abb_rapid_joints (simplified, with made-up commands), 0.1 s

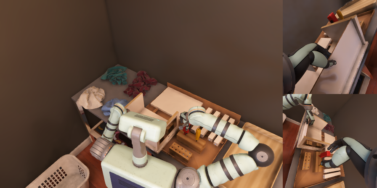R joints 119 82 -67 134 129 -80 67, 347 -107 421, 0 0 -100, 75 66 0, 40, tips 13 13 104, 18 66 106, 3 66 106. L joints 24 28 13 133 110 -138 47, 406 231 201, 0 -7 -100, -76 64 -5, 0, tips 15 -33 105, 18 -48 105, 5 -41 101. Torso joints 234. Base. Camera -373 -312 1373, 62 38 -69, 45 -89 -9
T_ROB_R: MoveAbsJ [119.3,82.2,-66.8,133.8,129.2,-79.9,67.2], v10, fine, tool0;
T_ROB_R: g_MoveTo 40.3;
T_ROB_R: Set_thumb [12.7,13.0,104.4];
T_ROB_R: Set_index [17.7,65.9,105.7];
T_ROB_R: Set_middle [3.3,65.8,105.6];
T_ROB_L: MoveAbsJ [24.3,27.7,12.7,132.6,109.8,-138.2,47.4], v10, fine, tool0;
T_ROB_L: g_MoveTo 0.0;
T_ROB_L: Set_thumb [15.4,-32.9,104.7];
T_ROB_L: Set_index [18.2,-47.6,105.2];
T_ROB_L: Set_middle [5.0,-41.4,101.3];
Set_torso [234.3];
Set_base [0.0,0.0,0.0];

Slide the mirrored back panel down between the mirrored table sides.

T_ROB_R: MoveAbsJ [119.3,82.2,-66.9,133.8,129.2,-80.0,67.2], v10, fine, tool0;
T_ROB_R: g_MoveTo 40.6;
T_ROB_R: Set_thumb [12.7,12.5,104.4];
T_ROB_R: Set_index [17.7,66.3,105.2];
T_ROB_R: Set_middle [2.7,66.1,104.8];
T_ROB_L: MoveAbsJ [24.2,27.4,12.7,132.3,109.5,-138.3,47.0], v20, fine, tool0;
T_ROB_L: Set_thumb [15.4,-32.0,104.6];
T_ROB_L: Set_index [18.2,-48.6,105.2];
T_ROB_L: Set_middle [5.0,-42.4,101.4];
Set_base [-0.2,-0.1,0.0];
